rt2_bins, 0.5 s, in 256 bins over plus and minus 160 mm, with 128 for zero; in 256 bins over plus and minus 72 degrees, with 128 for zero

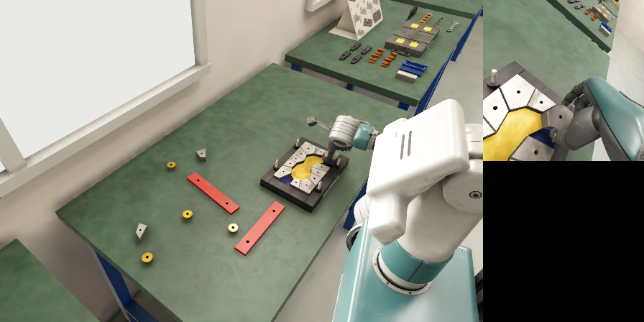R 200 -624 905, 8 -3 -100, -11 -99 2, 25, tips 16 19 124, 16 74 125, 7 45 63, -10 43 56, -22 42 51. Base. Camera 177 309 1696, 26 -67 -69, -92 -38 2

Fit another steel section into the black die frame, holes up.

0 125 125 124 128 128 128 228 128 128 128 128 128 128 128 128 128 128 128 128 128 128 128 128 128 128
